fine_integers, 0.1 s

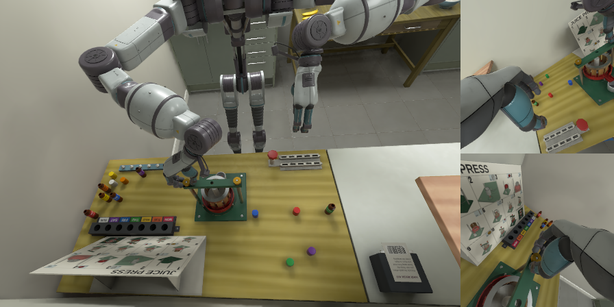R 709 -200 234, 0 0 -100, 5 -100 0, 22, tips 24 37 153, 34 80 153, 10 78 155. L 549 207 350, 1 0 -100, -100 1 -1, 59, tips 21 -18 153, 34 -98 155, 9 -98 155. Base. Camera 1045 54 899, -55 -12 -82, -2 99 -13
70915,-20006,23374,31381,757,-57,2211,2400,3663,15336,3367,7993,15312,959,7835,15499,54894,20694,35012,-22028,22301,-101,5924,2110,-1814,15303,3404,-9768,15451,885,-9788,15478,0,0,0

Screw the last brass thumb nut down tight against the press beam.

70851,-20133,23374,31070,4439,-52,2539,2400,3563,15236,3367,8393,15312,959,8235,15499,54850,20602,35067,-22024,22296,-107,5934,2122,-1789,15303,3402,-9784,15451,878,-9735,15472,-6,1,3
